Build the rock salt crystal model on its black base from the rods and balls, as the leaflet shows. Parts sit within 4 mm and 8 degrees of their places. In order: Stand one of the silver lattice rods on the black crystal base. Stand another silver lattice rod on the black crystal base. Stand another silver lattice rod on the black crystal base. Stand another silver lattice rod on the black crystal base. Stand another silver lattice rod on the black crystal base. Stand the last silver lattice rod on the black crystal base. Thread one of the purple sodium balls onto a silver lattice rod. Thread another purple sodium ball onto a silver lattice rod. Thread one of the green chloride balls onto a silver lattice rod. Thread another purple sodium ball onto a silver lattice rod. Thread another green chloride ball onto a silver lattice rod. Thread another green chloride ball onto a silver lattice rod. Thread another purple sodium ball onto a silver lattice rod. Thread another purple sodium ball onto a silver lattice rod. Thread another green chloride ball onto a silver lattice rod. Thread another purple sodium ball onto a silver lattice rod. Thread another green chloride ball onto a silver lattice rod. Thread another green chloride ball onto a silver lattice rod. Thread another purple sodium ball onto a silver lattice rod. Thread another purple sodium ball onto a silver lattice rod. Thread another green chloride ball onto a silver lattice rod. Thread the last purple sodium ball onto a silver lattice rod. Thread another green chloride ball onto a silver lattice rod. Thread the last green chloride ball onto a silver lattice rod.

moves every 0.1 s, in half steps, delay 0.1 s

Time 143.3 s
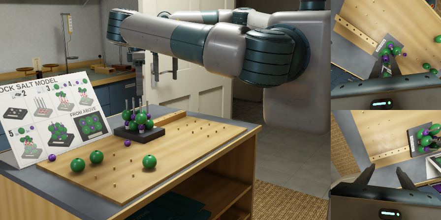C516 R499575638500600500410500456080e584508624 L473579589500600500510500401025e472509502

L500528496
L500534496
L502546496
L502558496
L501556498
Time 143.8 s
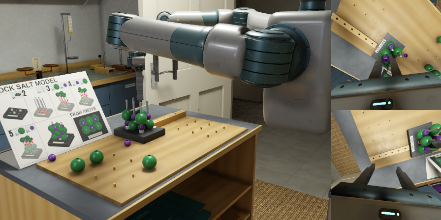C516 R499575638500600500410500456080e584508624 L473586588500600500510500401025e472514503

L501546498
L502528496
hold
hold
L500498496499500502510
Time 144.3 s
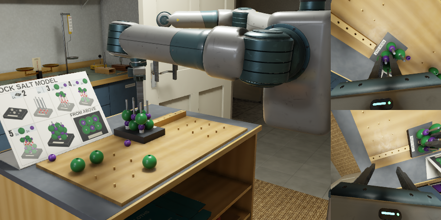C516 R499575638500600500410500456080e584508624 L473594588500600500510500401025e472517503

hold
L499494497
L501482498
L502466496
L500440491501496498500e503466499
